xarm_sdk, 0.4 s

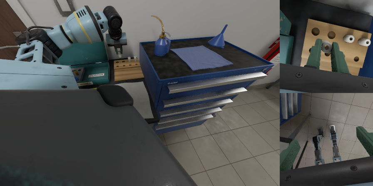R 500 -118 346, 1 0 -100, 0 -100 0, 110. L 425 648 106, 17 35 -92, 91 -42 1, 19. Base. Head 54 49. Camera 177 64 395, 38 54 -75, 81 -58 0
right.set_servo_cartesian([499.6, -117.5, 345.5, -179.8, -0.7, 0.0])
right.set_gripper_position(850)
left.set_servo_cartesian([424.6, 647.7, 106.0, 179.4, -23.0, 65.5])
left.set_gripper_position(145)
base.move(0.0, 0.0, 0.0)
head.move(54.4, 48.8)

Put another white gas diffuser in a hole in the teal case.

right.set_servo_cartesian([499.1, -117.8, 345.5, -179.8, -0.7, 0.0])
left.set_servo_cartesian([354.0, 629.4, 107.2, 179.9, -23.1, 65.3])
left.set_gripper_position(107)
base.move(0.1, -0.2, 0.0)
